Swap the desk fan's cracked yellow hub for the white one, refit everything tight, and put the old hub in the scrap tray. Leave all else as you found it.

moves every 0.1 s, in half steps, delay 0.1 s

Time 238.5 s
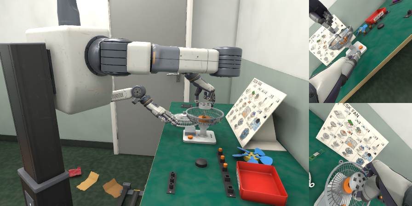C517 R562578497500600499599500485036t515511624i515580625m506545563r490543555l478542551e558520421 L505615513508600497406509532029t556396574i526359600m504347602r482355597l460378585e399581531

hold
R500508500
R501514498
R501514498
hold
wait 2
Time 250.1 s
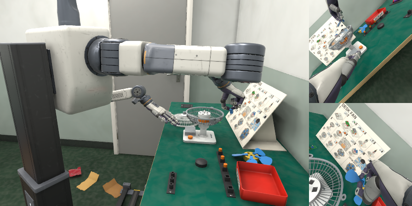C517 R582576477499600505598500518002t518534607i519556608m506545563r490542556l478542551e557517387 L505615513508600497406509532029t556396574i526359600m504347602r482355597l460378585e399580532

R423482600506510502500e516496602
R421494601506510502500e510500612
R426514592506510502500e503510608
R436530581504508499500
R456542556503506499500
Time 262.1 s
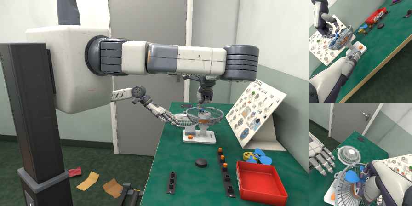C517 R555586499490599499522503598002t518533607i519556608m506545563r490542556l478542551e558518395 L505615513508600497406509532029t556396574i526359600m504347602r482355597l460378585e398580532

hold
hold
R501502498
R501506498
R501508498
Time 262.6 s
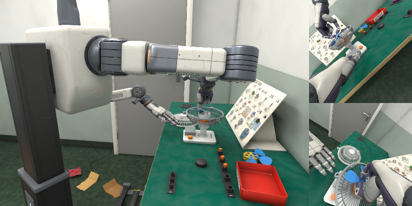C517 R555586499490599500522503598002t518533607i519556608m506545563r490542556l478542551e558519395 L505615513508600497406509532029t556396574i526359600m504347602r482355597l460378585e398580532

R500510500
R500510500
R500510500
R500510500
R500510500
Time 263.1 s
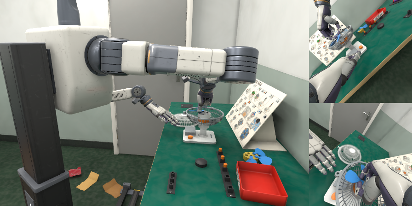C517 R555588499490599500522503598002t518533607i519556608m506545563r490542556l478542551e558520395 L505615513508600497406509532029t556396574i526359600m504347602r482355597l460378585e398580532

R500508500
hold
R500502500
hold
hold
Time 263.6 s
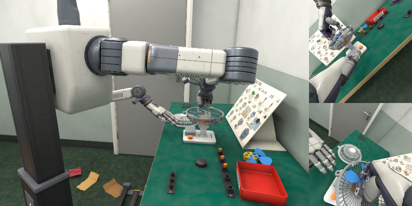C517 R555590499490599500522503598002t518533607i519556608m506545563r490542556l478542551e558520396 L505615513508600497406509532029t556396574i526359600m504347602r482355597l460378585e398580532

Rt499505497i501493496r500501500
R500498500t500502498i501497498
Rt500499500i500501500r500499500
R500494500t500497500i500503500r500499500
R500472500t500495501i499505500
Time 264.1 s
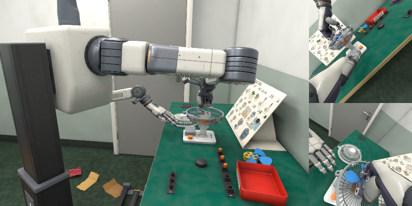C517 R555590499490599500522503598003t518533607i519556608m506545562r490542556l478542551e558520396 L505615513508600497406509532029t556396574i526359600m504347602r482355597l460378585e398580532

R501446496500502500500t500494500i499508500m500499504r500499502l500499501e500472487
R517430476499520497500t500499499m500499506r500499506l501498505
R535432451499540497500t500501499l500498504
R555456426499562496500m500500506l501498504
R564482411499576496500m500500505r500500502l500498503
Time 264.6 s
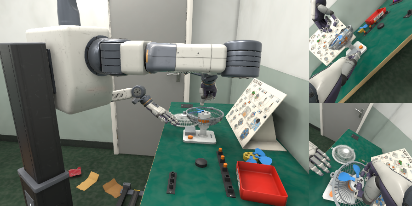C517 R559577494491600501537503593010t518529606i518564608m506544568r490541562l479540555e557515390 L505615513508600497406509532029t556396574i526359600m504347602r482355597l460378585e398580532

R572506403498584495500i500500499m500499505r500500502
R574520401497584497500r500500502l500500502
R573528405497584497500r500500502
R570536408497582497500r500500502l500500501
R567542409495580496500l500500501
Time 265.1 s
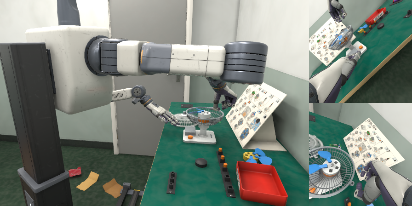C517 R576580472496600504586502551009t518529606i518565607m506543574r490540565l479539558e553516375 L505615513508600497406509532029t556396574i526359600m504347602r482355597l460378585e398580532

R567550409495578496500l500500501e497502490
R566556413494576498500
R564562417496572499500
R559574421494568498500
R553582430496562499500
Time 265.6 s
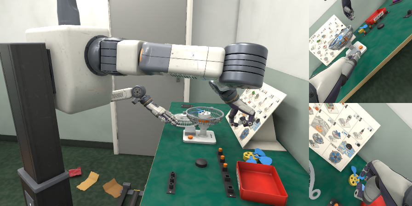C517 R591592451499600502600501492009t518530606i518565607m506543574r490540566l478539559e552518373 L505615513508600497406509532029t556396574i526359600m504347602r482355597l460378585e398580532

R541586445496550499500
R532584459498536499500
R517570476498520499500
R509552488498510499500
R503528497500504500500
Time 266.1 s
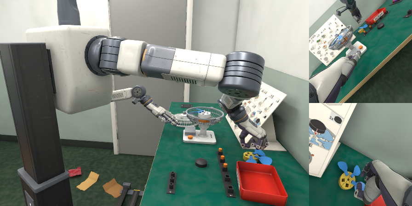C517 R599611440500600500592500460009t518530606i518565607m506543574r490540566l478539559e554524380 L505615513508600497406509532029t556396574i526359600m504347602r482355597l460378585e398580532

hold
hold
hold
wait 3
R497510501
R497520501
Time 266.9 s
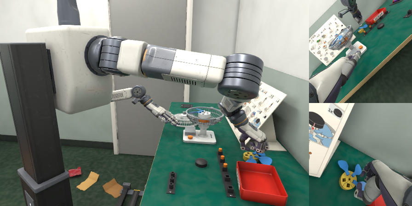C517 R599613440500600500591500459009t518530606i518565607m506543574r490540566l478539559e554525380 L505615513508600497406509532029t556396574i526359600m504347602r482355597l460378585e398580532

R497532503
R499532502498502499500e505508521
R499528502
R500520500
R501512498
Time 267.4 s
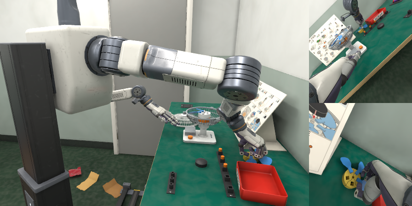C517 R599619440501600499591499459009t518530606i518565607m506543574r490540566l478539559e555527383 L505615513508600497406509532029t556396574i526359600m504347602r482355597l460378585e398580532

hold
R500500500
hold
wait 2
Rt500505500i500495500
hold
